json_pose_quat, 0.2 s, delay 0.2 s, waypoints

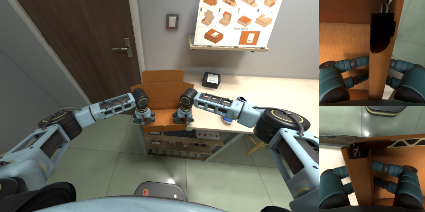R 501 -101 -6, 1 1 -100, -10 99 1, 3, tips 19 -14 107, 19 6 107, -19 8 107, -19 -11 108. L 477 130 -5, 1 0 -100, -19 98 0, 13, tips 18 17 107, 19 -13 105, -19 -13 105, -19 14 104. Base. Camera 126 7 574, 65 6 -76, 9 -100 0
{"right": {"position": [0.501, -0.101, -0.006], "rotation": [0.003, -0.050, 0.999, 0.003], "gripper": 0.003, "thumb": [0.019, -0.014, 0.107], "index": [0.019, 0.006, 0.107], "middle": [-0.019, 0.008, 0.107], "ring": [-0.019, -0.011, 0.108]}, "left": {"position": [0.477, 0.130, -0.005], "rotation": [0.003, -0.094, 0.996, 0.001], "gripper": 0.013, "thumb": [0.018, 0.017, 0.107], "index": [0.019, -0.013, 0.105], "middle": [-0.019, -0.013, 0.105], "ring": [-0.019, 0.014, 0.104]}, "base": [0.000, 0.000, 0.000]}

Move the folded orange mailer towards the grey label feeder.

{"right": {"position": [0.501, -0.101, -0.012], "rotation": [0.000, -0.053, 0.999, 0.001], "gripper": 0.000, "thumb": [0.018, -0.007, 0.102], "index": [0.019, -0.005, 0.097], "middle": [-0.019, -0.003, 0.097], "ring": [-0.019, 0.002, 0.097]}, "left": {"position": [0.477, 0.131, -0.018], "rotation": [0.000, -0.094, 0.996, 0.001], "gripper": 0.021, "thumb": [0.018, 0.018, 0.108], "index": [0.019, -0.018, 0.108], "middle": [-0.019, -0.019, 0.109], "ring": [-0.019, 0.020, 0.109]}}
